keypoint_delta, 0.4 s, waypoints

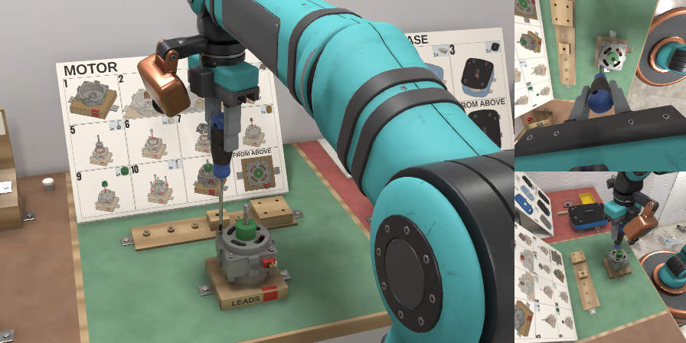R -43 399 817, 0 100 1, 61 1 -79, 33. Camera 655, 1 49 87, 100 -2 0

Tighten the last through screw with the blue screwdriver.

R499502496540501475461500520
